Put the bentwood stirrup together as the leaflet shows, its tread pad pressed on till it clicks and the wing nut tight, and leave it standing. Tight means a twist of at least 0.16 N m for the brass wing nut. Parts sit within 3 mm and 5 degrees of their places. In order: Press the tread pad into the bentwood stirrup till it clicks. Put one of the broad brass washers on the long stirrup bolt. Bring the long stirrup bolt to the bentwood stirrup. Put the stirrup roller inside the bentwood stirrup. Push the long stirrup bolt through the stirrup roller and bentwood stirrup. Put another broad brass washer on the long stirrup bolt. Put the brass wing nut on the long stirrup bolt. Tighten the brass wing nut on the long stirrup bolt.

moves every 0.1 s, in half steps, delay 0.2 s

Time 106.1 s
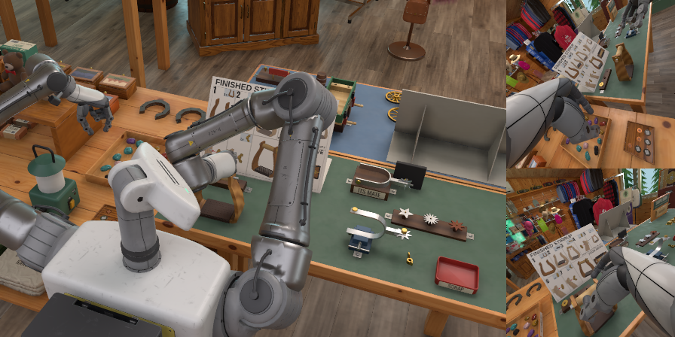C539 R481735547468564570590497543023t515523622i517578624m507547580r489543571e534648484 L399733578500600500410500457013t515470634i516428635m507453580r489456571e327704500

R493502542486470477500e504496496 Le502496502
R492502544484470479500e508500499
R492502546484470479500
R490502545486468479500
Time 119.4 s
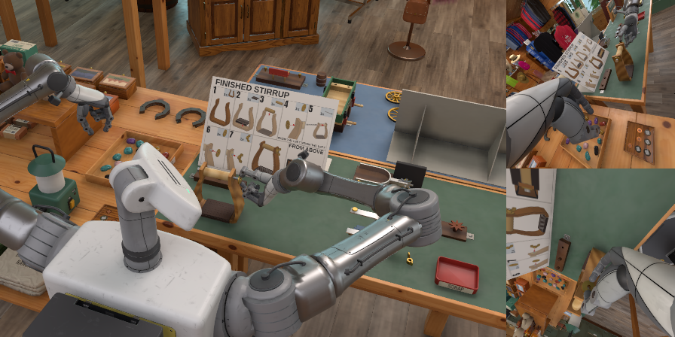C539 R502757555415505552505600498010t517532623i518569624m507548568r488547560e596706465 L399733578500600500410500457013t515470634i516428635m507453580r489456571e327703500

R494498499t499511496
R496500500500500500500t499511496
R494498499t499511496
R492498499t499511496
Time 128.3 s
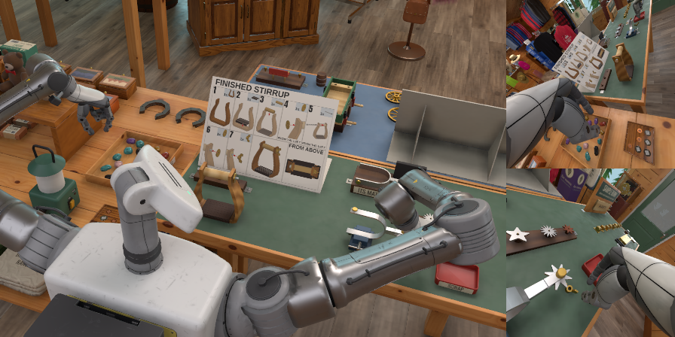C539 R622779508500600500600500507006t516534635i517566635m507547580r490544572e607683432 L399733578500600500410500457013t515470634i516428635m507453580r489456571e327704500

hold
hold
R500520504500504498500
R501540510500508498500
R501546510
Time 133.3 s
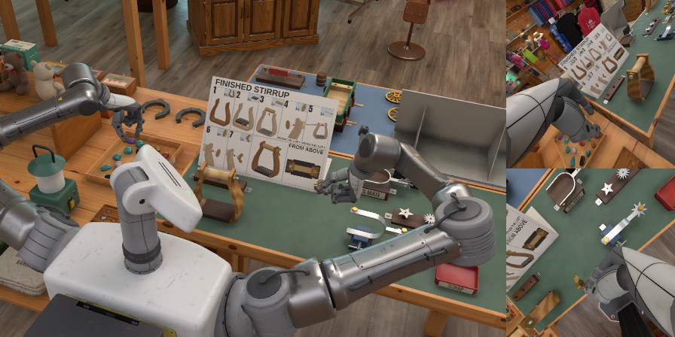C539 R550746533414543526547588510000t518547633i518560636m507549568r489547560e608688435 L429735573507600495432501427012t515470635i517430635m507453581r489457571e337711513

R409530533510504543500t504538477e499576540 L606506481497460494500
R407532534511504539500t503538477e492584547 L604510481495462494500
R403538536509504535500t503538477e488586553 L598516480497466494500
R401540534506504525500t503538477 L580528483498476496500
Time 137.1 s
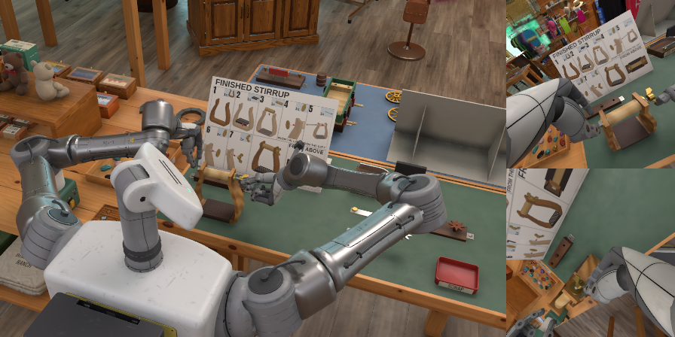C539 R504757550407518532524596514000t518547633i518560635m507549568r489547560e595695465 L469748565517598494469500405012t515470635i517430635m507453581r489457571e368727534

R494498499t502536479
R492498499t501536479
R492498501t501536479
R490498501t501536479
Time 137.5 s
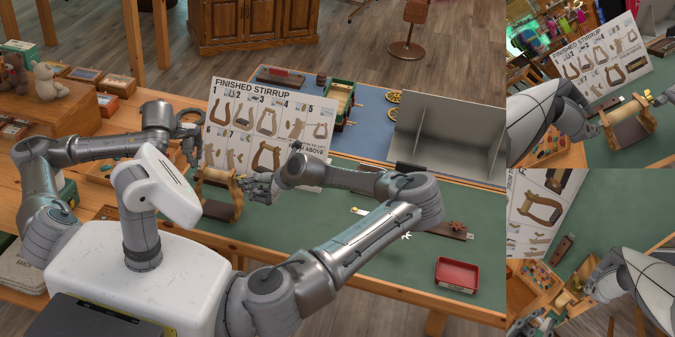C539 R502757550407518533524596514000t518547633i518560635m507549568r489547560e594695466 L469748565517598494469500405012t515470635i517430635m507453581r489457571e368728534

Rt501536479
Rt501536479
R498498498500502500500t501536479
Rt501536479
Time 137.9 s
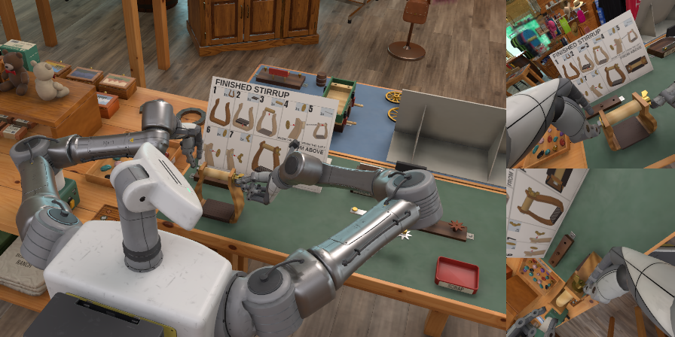C539 R501757551407518532524596514000t518547633i518560635m507549568r489547560e593695467 L469748565517598494469500405012t515470635i517430635m507453581r489457571e368728534

Rt501536479
Rt501536479
Rt501536479
Rt501536479
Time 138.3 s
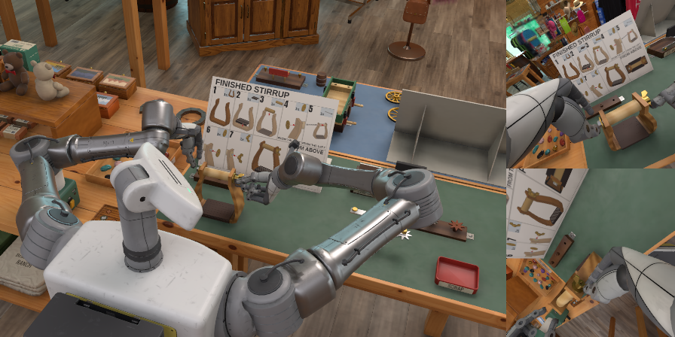C539 R501757551407518533524596514000t518547633i518560635m507549568r489547560e593694467 L469748565517598494469500405012t515470635i517430635m507453581r489457571e368728534

Rt501536479i511451464 L500504500496500502500
Rt501536479 L502514502483500507500
Rt501536479 L506522504475500508500
Rt501536479 L506524504473500508500
Rt501536479 L504524500479500506500
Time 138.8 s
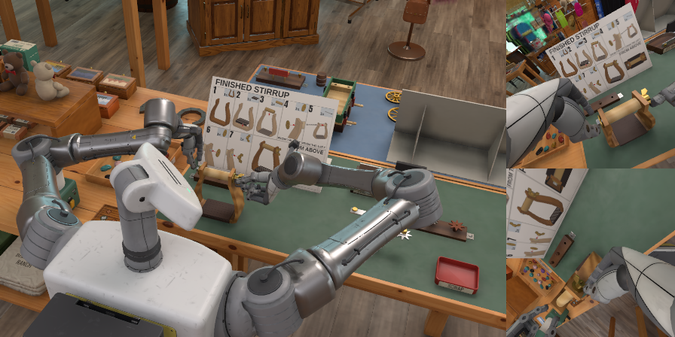C539 R501757551407518533524596514000t518547633i518560635m507549568r489547560e593694467 L470751566513598485469489405012t515470635i517430635m507453581r489457571e371727535

R500498496t501536479 L502522496
Rt501536479 L501516494
Rt501536480
Rt501536480
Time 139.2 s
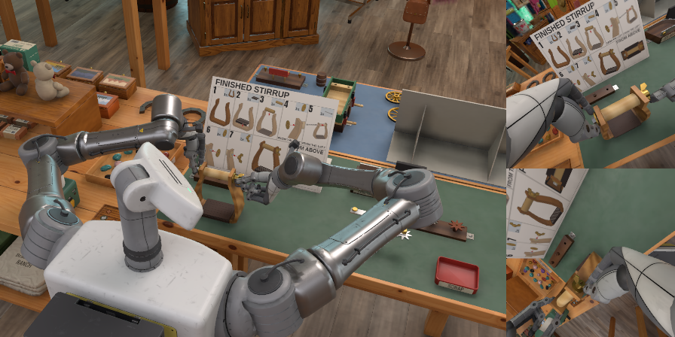C539 R501757551407518533524596514000t518547633i518560635m507549568r489547560e593694467 L470756566511596476470480407012t515470635i517430635m507453581r489457571e373728536

Rt501536480
Rt501536479 Lt501495500i500502500
Rt501536479 Lt501493500i500504500
Rt500536480 L500498498
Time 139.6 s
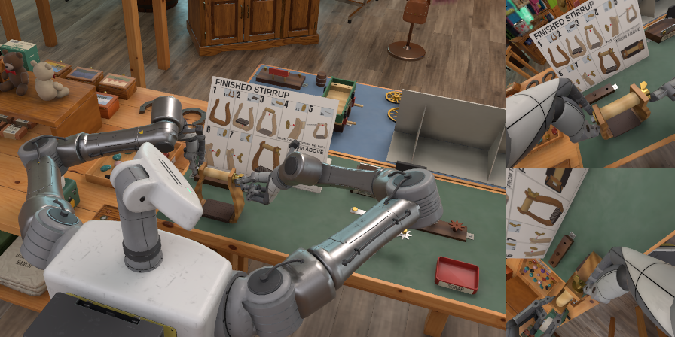C539 R501757551407518533524596514000t518547633i518560635m507549568r489547560e593694467 L470756565511596476470480407011t515469635i517430635m507453581r489457571e373728536

Rt500536480 Lt501494500i500504500
Rt500536480 Lt501495500i500504500
Rt500536480 Lt500500499i500504500
Rt500536480 Lt500498499i500501500
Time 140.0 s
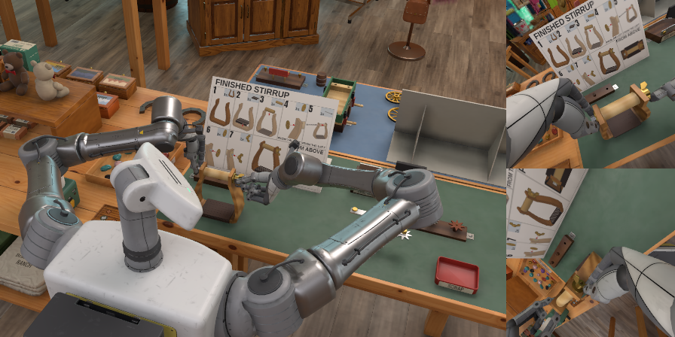C539 R501757551407518533524596514000t518547633i518560635m507549568r489547560e593694467 L470756565511596476470480407002t516462635i517435635m507453581r489457571e373728536

Rt500536480 Lt502481493i503517494m500500498r500500499
Rt500536480 Lt505463484i507532484m500500496r500500497
Rt500536480 Lt507453473i510542473r500500497
Rt500536480 Lt506455474m500500497r500500497
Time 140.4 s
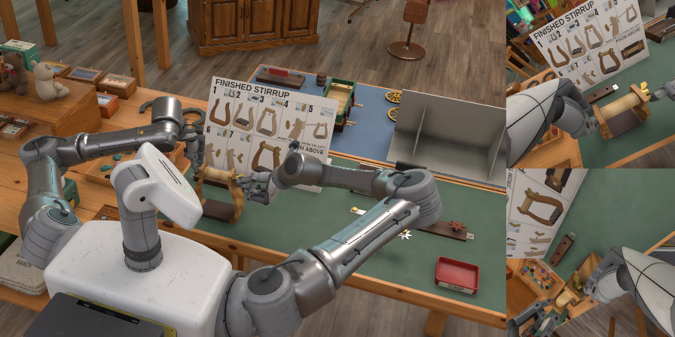C539 R501757551407518533524596514000t518547633i518560635m507549568r489547560e593694467 L470756565511596476470480407000t517460634i517437635m507453579r489456570e373728536

Rt500536480 Lt506455474i509542473m500500497r500500497
Rt500536480 Lt506456474i510543473m500500497r500500497
Rt500536479i511451463 Lt506457474m500500497r500500497
Rt500536480 Lt506457474i510544472m500500497r500499497
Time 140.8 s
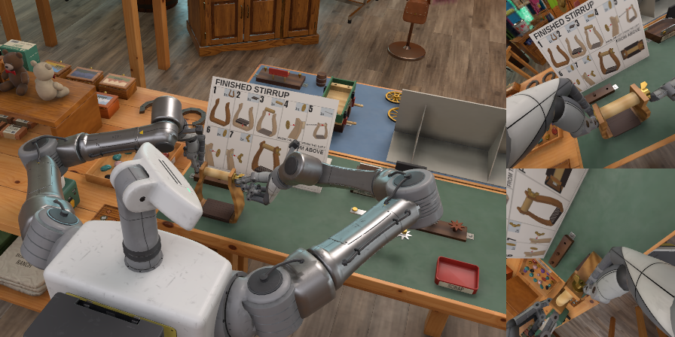C539 R501757551407518533524596514000t518547633i518560635m507549568r489547560e593694467 L470756565511596476469480407000t517458634i517436635m507453575r489456566e373728536

Rt500536480 Lt506458475m500500497r500499497
Rt500536480 Lt506458475m500500497r500499497
R500498498494500501500t500536480 Lt506458475m500500497
R500496500479500506500t500536480 Lt506458475m500500497r500499498
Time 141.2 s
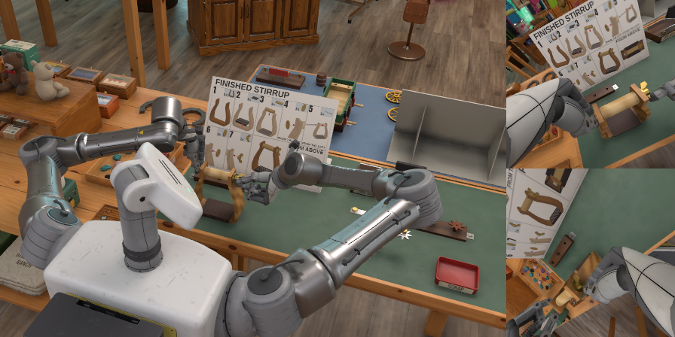C539 R501757551407518533524596514000t518547633i518560635m507549568r489547560e593694467 L470756565511596476469480407000t517458634i517436635m507452571r489455562e373728536

R500494500465500511500t500536480 Lt505458475m500499498
R500492500452500516500t500536480 Lt505458475m500499498r500498499
R500490502446500520500t499536480 Lt505459475i510545471
R500490504444500521500t499536480e473520534 Lt505459476
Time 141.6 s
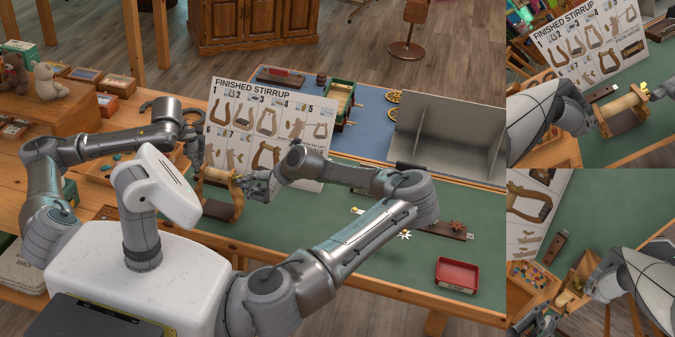C539 R501757551406519529517598492000t518547633i518560635m507549568r489547560e592697469 L470756565511596476469480407000t517457633i517435635m507452568r489454560e373728536

R500490504444500521500t499536480 Lt505459476
R500492504444498519500t499536480 Lt505460476
R502494504442498519500t499536480 Lt505460476
R501494506442500519500t499536480 Lt505460477
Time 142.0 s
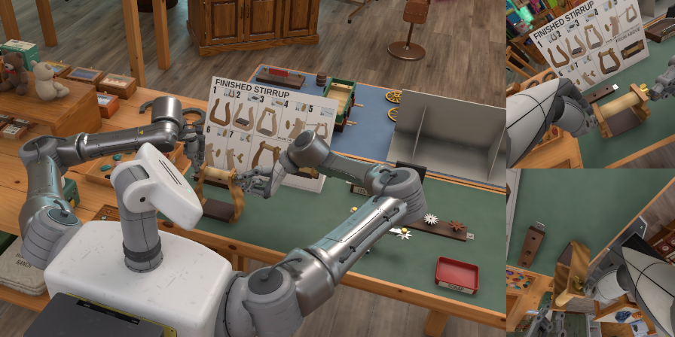C539 R501755552404515522503588453000t518547633i518559635m507549568r489547560e586701476 L470756565510596476469480407000t517457633i517435635m507451567r489453560e373729536

R501496506444500521500t499536480 Lt505460477
R501496506444500521500t499536480 Lt505460477
R501498506444500519500t499536480e446550542 Lt505460477
R501498506444500519500t499536480 Lt505460477
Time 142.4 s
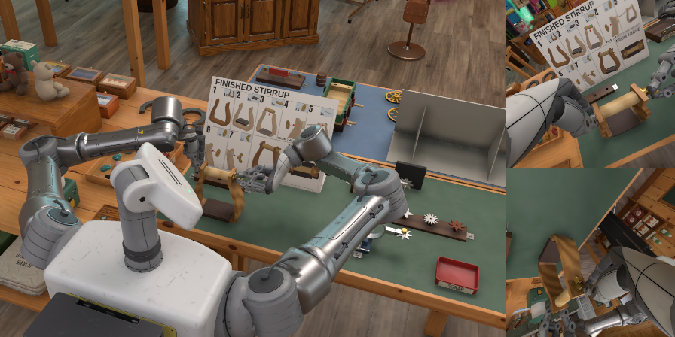C539 R502754553402509517492562422000t518547633i518559635m507549568r489547560e578709484 L470756565511596476469480407000t517457633i517435635m507451567r489453560e373729536

R500500504444502519500t499536480 Lt505460477
R500502504442502521500t499536480 Lt504460477
R502502504448500520500t499536480 Lt504460477
R500504502456500516500t499536480 Lt504460477i510546470
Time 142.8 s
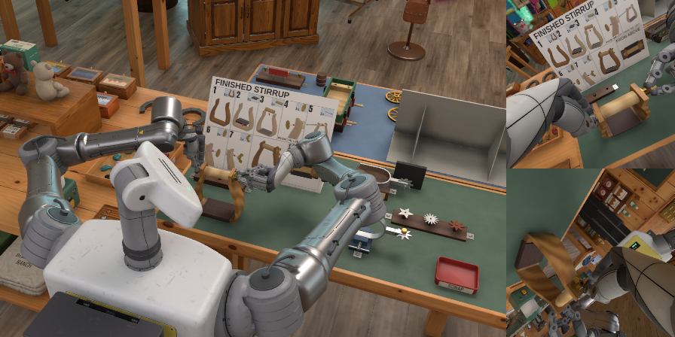C539 R502753555401502516485524404000t518546633i518559635m507549568r489547560e569719490 L470756565511596476469480407000t517457633i517435635m507451567r489453560e373728536

R500502500471500512500t499536480 Lt504460477
Rt499536480 Lt504460477
R498500496t499536480 Lt504460477
Rt499536480 Lt504460477
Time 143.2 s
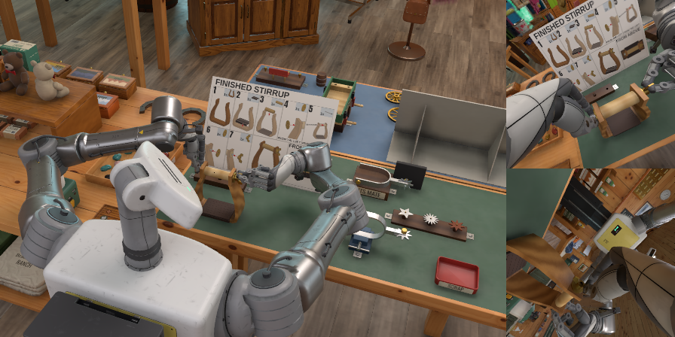C539 R503753556401497515485501401000t518546633i518559635m507549568r489547560e563727492 L470756566511596476469480407000t517457633i517435635m507451567r489453560e373728536

Rt499536480 Lt504460477
Rt499536480 Lt504461477
Rt499536480 Lt504461477
R498500496498500500500t499519492i505472486 Lt504461477
Rt500501500i500499500 Lt504461477
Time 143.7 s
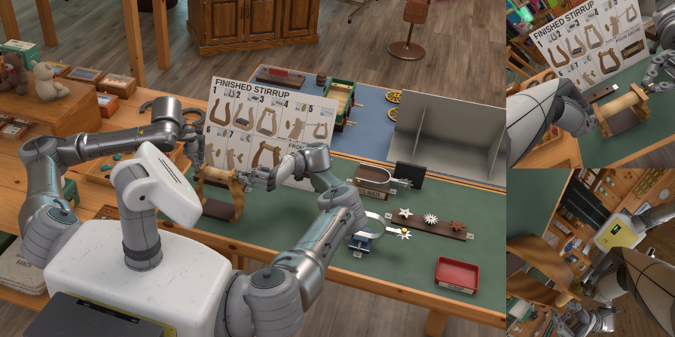C539 R503754556401497515485501401000t518546633i518559635m507549568r489547560e563728492 L470756565511596476469480407000t517457633i517435635m507451567r489453560e373728536

Rt500500499i500501500 Lt504461477
Rt500500499i500501500 Lt504461477
R498498496t500500499i500500499 Lt504461477
Rt500499500i500500499 Lt504461477
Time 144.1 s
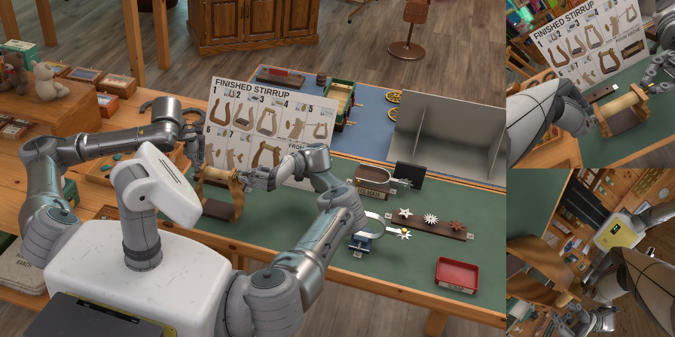C539 R502754556401497515485500401000t518544633i518562636m507549568r489547560e562728492 L470756566511596476469480407000t517457633i517435635m507451567r489453560e373728536

Rt499496500i499504499m500500501 Lt504461477
Rt498488501i499509500m500500502r500498505 Lt504461478i510547470
Ri499509500m500499507r500499505 Lt504461478
Ri499505501m500499505r500499506 Lt504461478
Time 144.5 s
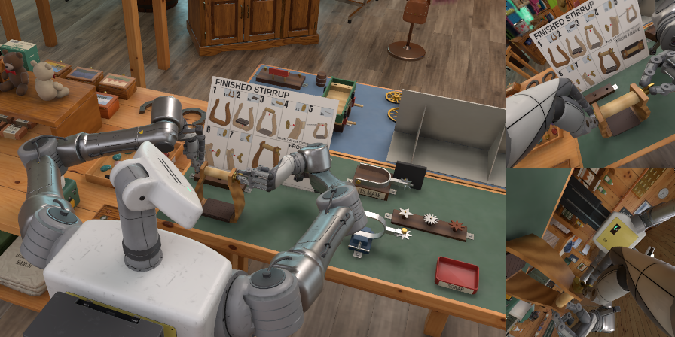C539 R502754556401497515485500401001t517539633i517566635m507549569r489546561e562728492 L470756566511596476469480407000t517457633i517435635m507451567r489453560e373728536

Rt500498500i499500500m500499507r500499506 Lt503461478
Ri500498500m499500506 Lt503461478
R509498493i500498500m499500506r501499504 Lt503461478
R525498492m500500502 Lt503461478
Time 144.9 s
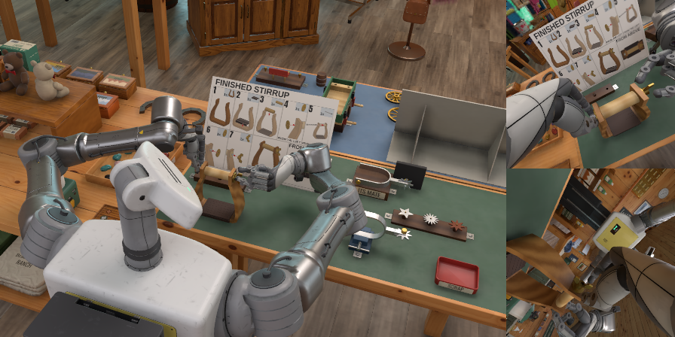C539 R502754556401497515485500401010t516532634i516570635m507547577r489544569e562728492 L470756566511596476469480407000t517457633i517435635m507451567r489453560e373728536

R529500488513506493500m500500501r500499501e529480488 Lt503461478
R519502486534518483500m500500501e573446468 Lt503461478
R511504483558526475500e599426444 Lt503461478
R509506483581528471500e603434426 Lt503461478
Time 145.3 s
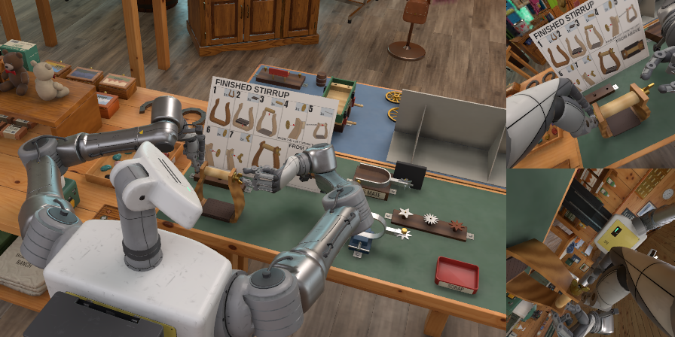C539 R507755555402501521480511403010t516532634i516569636m507547580r489543571e571722488 L470756566511596476469480407000t517457633i517435635m507451567r489453560e373728536

R507508483595526472500e595454418 Lt503461478
R507510485600524476500e583482417 Lt503461478
R509512489602522482500e571514416 Lt503461478
R509512491601520486500 Lt503461478
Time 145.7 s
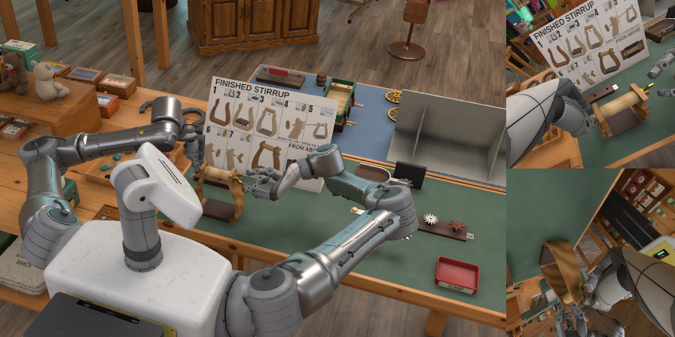C539 R508757553408498539470569434010t516532634i516569636m507547580r489543571e591713471 L470756565511596476469480407000t517457633i517435635m507451567r489453560e373728536

R507512493600510484500 Lt503461478
R506502499600496478500 Lt503461478i510547469
R504500502599490470500 Lt503461478
R502498504599494466500 Lt503461478
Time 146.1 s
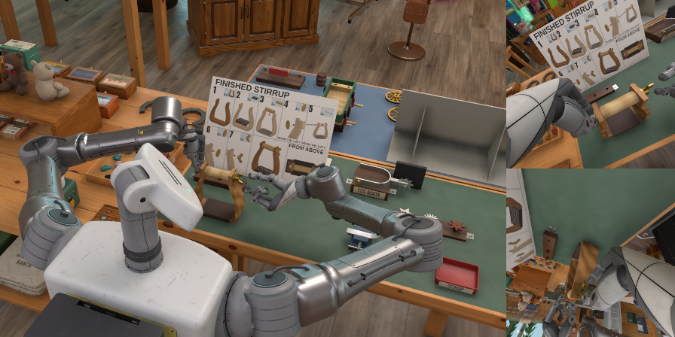C539 R509758552409480537478598497010t516532634i516569636m507547580r489543571e600723457 L471756565511596476470480407000t517457633i517435635m507451567r489453560e373729536

R500498502589498469500e501566470 Lt503461478
R500498500572500476500 Lt503461478
R498498500550500484500 Lt503461478
R492498501525502492500 Lt503462478
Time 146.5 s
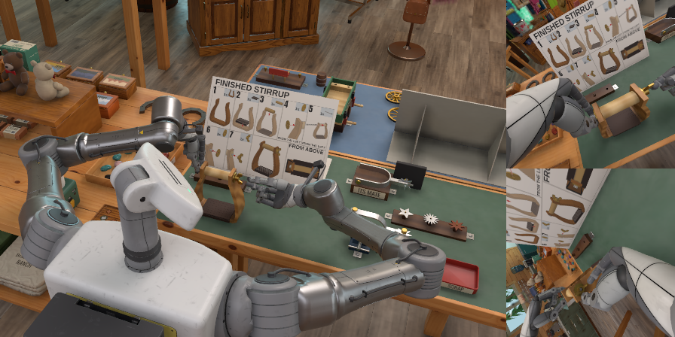C539 R510758552404483521498583555010t516532634i516569636m507547580r489543571e601736451 L471756565511596476469480407000t517457633i517435635m507451567r489453560e373728536

R488496503 Lt503462478
Lt503462478
Lt503462478
Lt503462478
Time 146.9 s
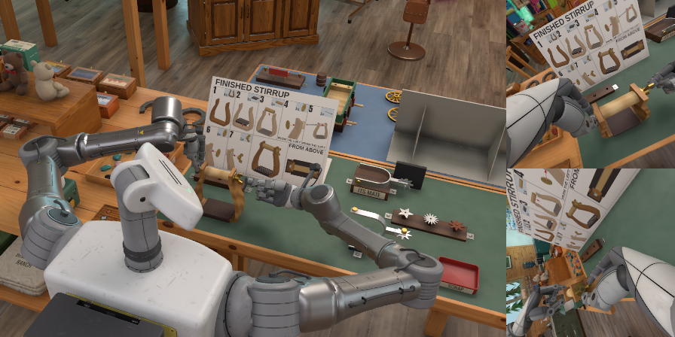C539 R508758553403485520501577564010t516532634i516569636m507547580r489543571e600739451 L471756566511596476469480407000t517457633i517435635m507451567r489453560e373729536

Lt503462479
Lt502462479
Lt502462479
R500498496504500500500 Lt502462479
R502498496510500497500 Lt502462479
R502498498514500495500 Lt502462479
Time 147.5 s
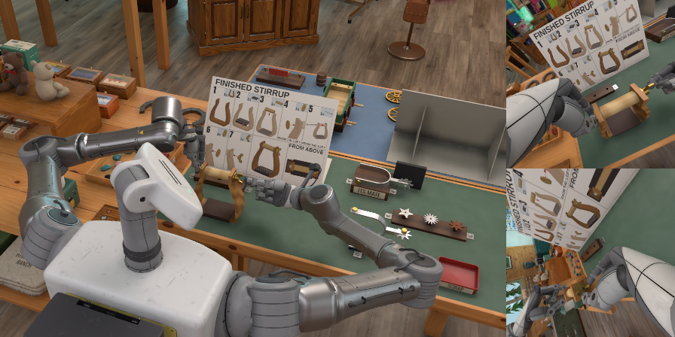C539 R508758553403484520501576565010t516532634i516569636m507547580r489543571e600740450 L471756565511596476469480407000t517457633i517435635m507451567r489453560e373729536

R500498498517500493500 Lt502462479
R492500499512500495500 Lt502462479
R482498504 Lt502462479
R473498508502500500500 Lt502462479
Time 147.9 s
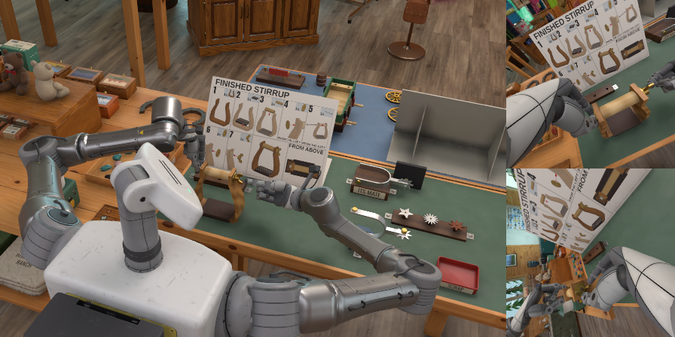C539 R508758553403486519504570572010t516532634i516569636m507547580r489543571e599743449 L471756565511596476470480407000t517457633i517435635m507451567r489453560e373729536

R473498508 Lt502462479
R480498504488502505500 Lt502462479i510547469
R490498499463502513500 Lt502462479
R497498494436500523500 Lt502462479
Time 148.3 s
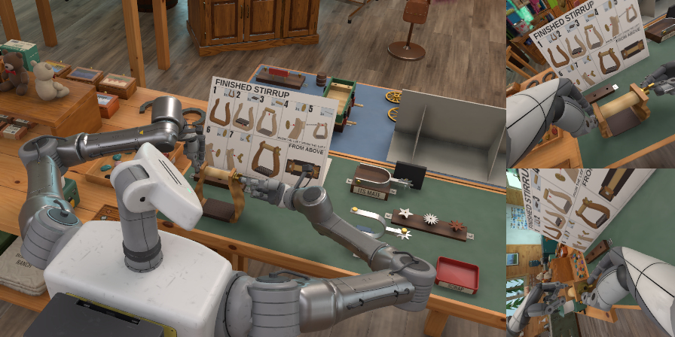C539 R503758555403485520503571570010t516532634i516569636m507547580r489543571e597743453 L471756566511596476470480407000t517457633i517435635m507451567r489453560e373729536

R499500494415500529500e501416540 Lt502462479
R499500494401502534500 Lt502462479
R499496492395508535500 Lt502462479
R497494490393514535500 Lt502462479
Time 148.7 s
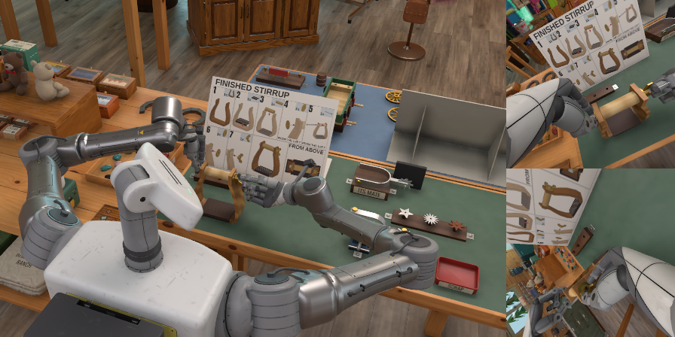C539 R503758555407479531486596522010t515532634i517569636m507547580r489543571e598728459 L471756565510596476469480407000t517457633i517435635m507451567r489453560e373728536

R497494490391518531500e485434533 Lt502462479
R497492492389520527500t500501500e479432538 Lt502462479
R497488494388518523500e470436544 Lt502462479e502500500
R496488496386514521500i499499500e462446549 Lt502462479
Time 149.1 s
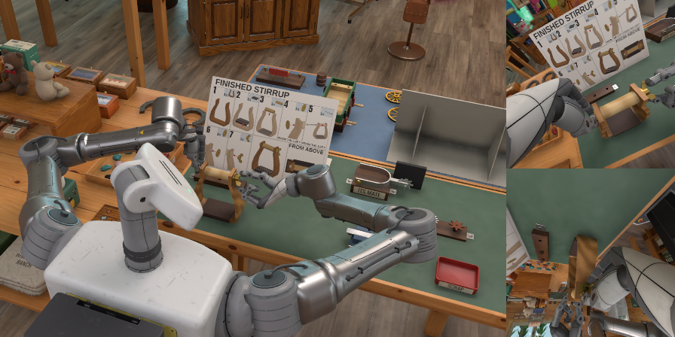C539 R503758554417492555461579453011t515531634i517570636m507547580r489543571e596714465 L471756565510596476469480407000t517457633i517435635m507451567r489453560e373729536

R498488500384512518500e453456554 Lt502462479i510548468
R498488504386506519500e443476561 Lt502462479
R499490506390502523500t500502500e441504561 Lt502462479
R499494506401500526500i500499499e443532555 Lt502462479
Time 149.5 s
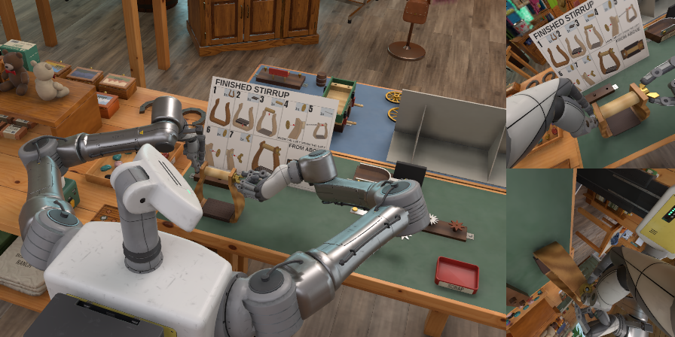C539 R503757554421527554448515416011t515531634i516570636m507547580r489543571e587704475 L470756565510596476470480407000t517457633i517435635m507451567r489453560e373728536

R500496504420500525500t500502500 Lt502462479
R502498498461500515500 Lt502462479
R507500493514500497500 Lt502462479
R513502485562500481500t500502499i500499500e533472471 Lt502462479
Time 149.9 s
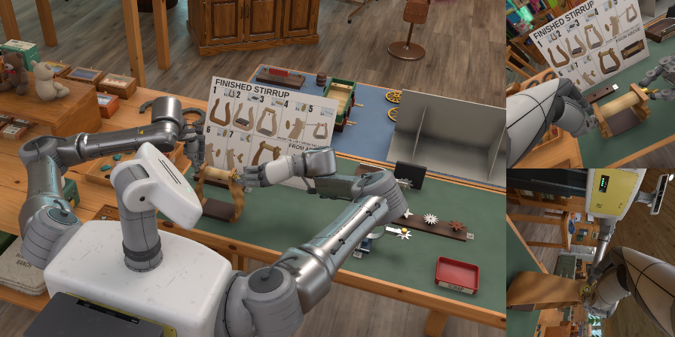C539 R503757555415540535450462423010t515532635i516569635m507547580r489543571e579709483 L470756566511596476470480407000t517457633i517435635m507451567r489453560e373728536

R516504481595500474500e552468450 Lt502462479
R517506483612498475500t500499500e561488437 Lt501462480
R519508486620494478500i500501500e560518435 Lt501462480
R519512490620488478500e551540440 Lt501462479e504504500
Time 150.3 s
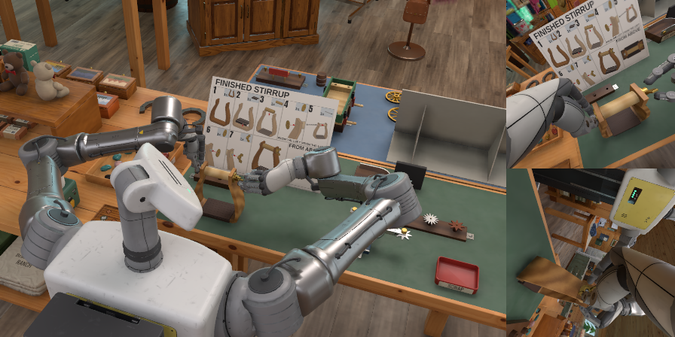C539 R506757553421525555448518417008t516533634i516568635m507547580r489543571e589704473 L470756565511596476469480407000t517457633i517435635m507451567r489453560e373728536

R516508495620484478500e540556449 Lt502462479
R510508499620480476500e528564458 Lt502462479e506498502
R506508502619478472500 Lt502462479
R504502504615480467500 Lt502462479
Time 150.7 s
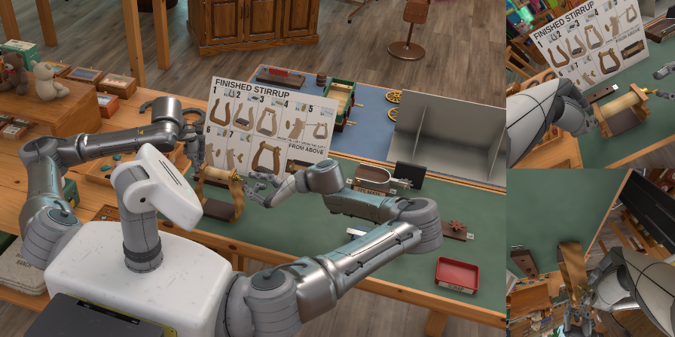C539 R509758552415490552464583458010t516532634i517569635m507547580r489543571e598714462 L471756565511596476470480407000t517457634i517435635m507451567r489453560e373729536

R504504504611486463500 Lt502462479
R502498504610492461500 Lt502462479
R502498502610496461500e499590462 Lt502462479
R500496502609500463500 Lt502462479
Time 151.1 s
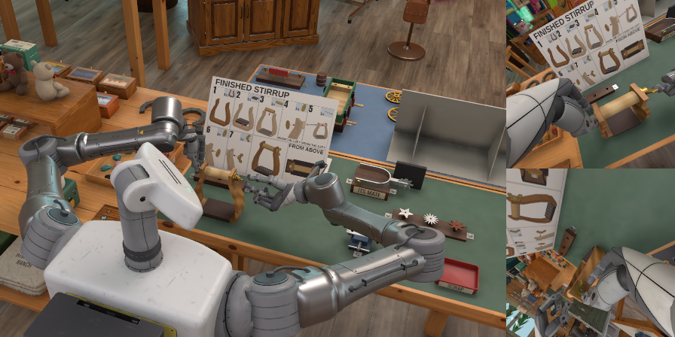C539 R509758553406481528490594531010t516532634i517569635m507547580r489543571e601729454 L471756565511596476470480407000t517457634i517435635m507451567r489453560e373728536

R498496502609500463500 Lt502462479
R500496500599502466500 Lt502462479
R502498500583502473500 Lt502462479
R498498500557500485500 Lt502462479
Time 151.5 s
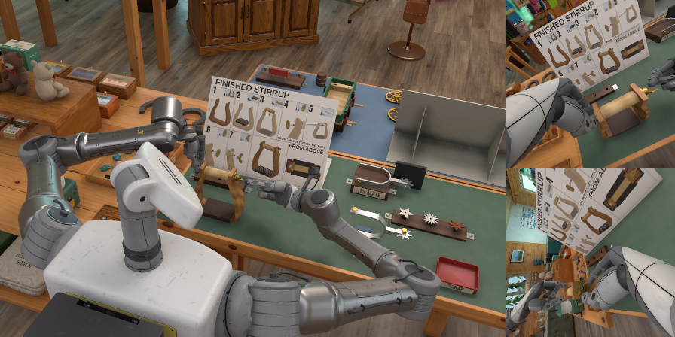C539 R509758553401492515510547588010t516532634i517569635m507547580r489543571e596753445 L471756565511596476470480407000t517457634i517435635m507451567r489453560e373728536

R492500501527500494500 Lt502462479
R488498501e478530504 Lt501462479
R492498499e488516505 Lt501462479
R498500500500500502500e492510503 Lt501462479
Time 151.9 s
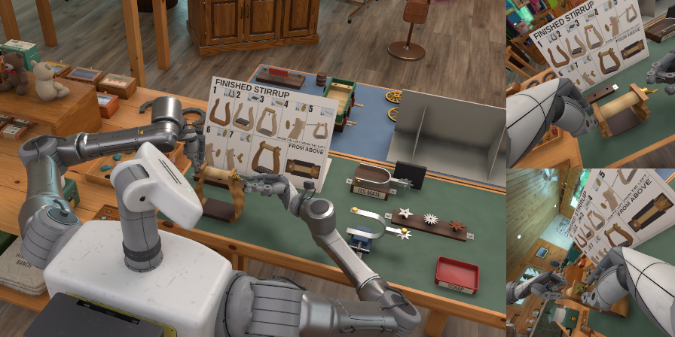C539 R508758553401497514513522597010t516532634i517569635m507547580r489543571e589766443 L471756565511596476470480407000t517457634i517435635m507451567r489453560e373728536

R500498498 Lt501462479
Lt501462479
Lt501462479
Lt501462479
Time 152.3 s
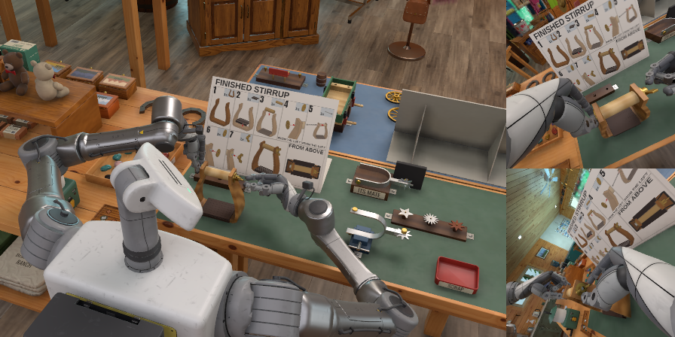C539 R508758553401496514512522597010t516532634i517569635m507547580r489543571e588767443 L471756565511596476470480407000t517457634i517435635m507451567r489453560e373728536

R500498498504500500500 Lt501462479
R502498498508500497500 Lt501462479
R502498498510500495500e478526496 Lt501462479
R502496498512500495500 Lt501462479
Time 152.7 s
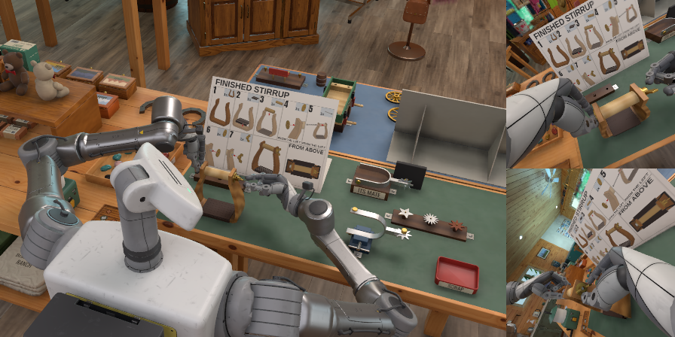C539 R508758553401496514513519597010t516532634i517569635m507547580r489543571e588768442 L471756565511596476470480407000t517457634i517435635m507451567r489453560e373728536

R492498499510500497500 Lt501462479
R480498502e471526512 Lt501462479
R473498506502500500500 Lt501462479
R473500508 Lt501462479
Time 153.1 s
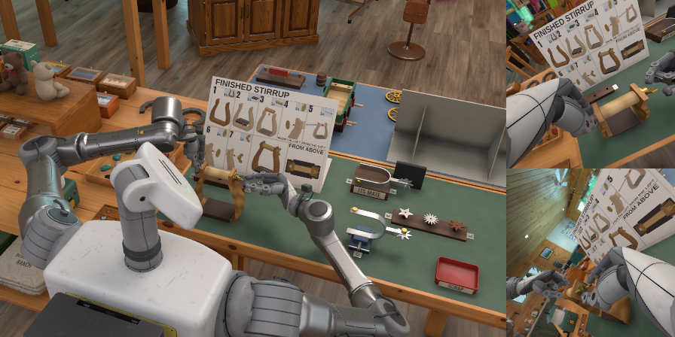C539 R507758554401498513513513598010t516532634i517569635m507547580r489543571e583773442 L471756565511596476470480407000t517457634i517435635m507451567r489453560e373728536

R482498504488500505500 Lt501462479
R490498501465500513500 Lt501462479
R496500496438500521500 Lt501462479
R500502496417500527500 Lt501462480
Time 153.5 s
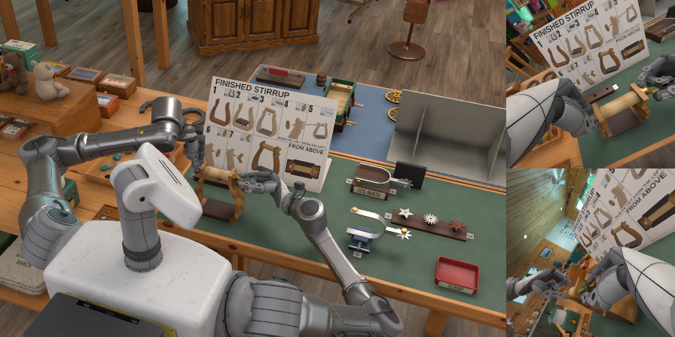C539 R503758555401495514512524596010t516532634i517569635m507547580r489543571e584770446 L470756566511596476470480407000t517457634i517435635m507451567r489453560e373728536

R501502494405500532500 Lt501462480
R501502494401500534500e536380545 Lt501462480
R499502494399500534500i499500501 Lt501462479
R499500494399500532500 Lt501462479
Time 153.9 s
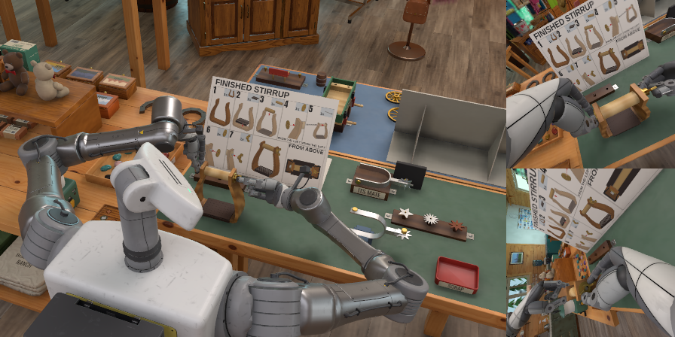C539 R503758555404482521500578563010t515532634i517569635m507547580r489543571e595747453 L471756565511596476470480407000t517458634i518435635m507451567r489453560e373728536

R499498492399502532500 Lt501462479
R499496492399510534500 Lt501462479
R497494492397516532500 Lt501462480
R497492490393518529500t500502499 Lt501462480
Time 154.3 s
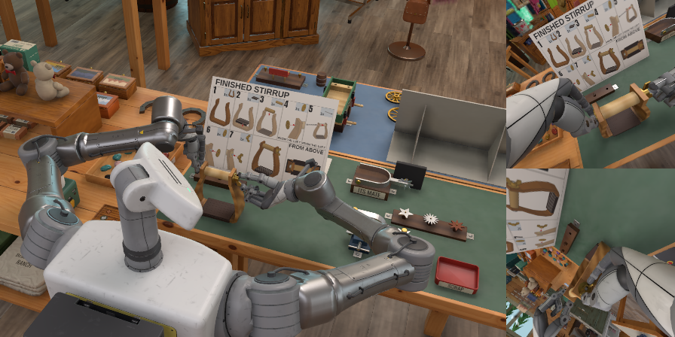C539 R503758555410480539477597497011t515531635i516569636m507547580r489543571e596732460 L471756566510596476469480407000t517458634i518435635m507451567r489453560e373728536

R497490492392518525500i499500499e485442539 Lt501462480
R496488496392518521500e478442544 Lt501462479
R496488498390514519500e470450548 Lt501462479
R498488500390510517500t500502500 Lt501462480
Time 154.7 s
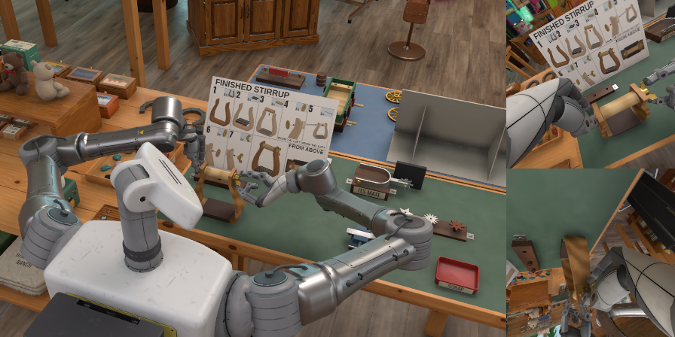C539 R503758554419502559456564437011t515531634i516569635m507547580r489543571e594721466 L471756565510596476470480407000t517458634i517435635m507451567r489453560e373728536

R498488502390506519500 Lt501462480
R500490504394502523500t500504499i500497499m500500499 Lt501462480i510548468
R499494506406500524500t500508498i501492498m500500497r500501498 Lt501462479
R499496506424500524500t501510497i502490497m500500496r500500497 Lt501462479
